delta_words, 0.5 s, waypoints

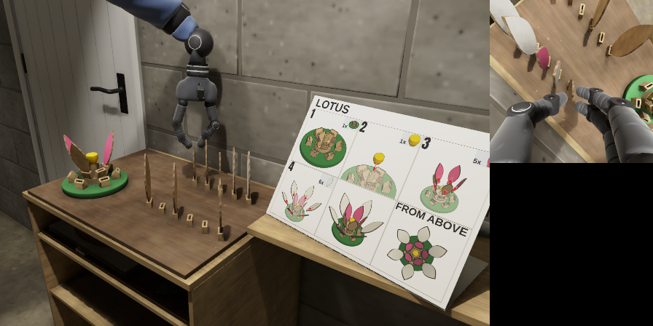R -138 367 1057, -7 99 -15, -98 -9 -17, 14, tips 0 -19 177, 15 18 178, -15 17 178. Base. Camera 511, 0 38 93, 100 -1 0

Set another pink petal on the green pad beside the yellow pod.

R left 2 down 36 near 5 tipaway 0 close 13t500508500i500492500m500494500 B500500500
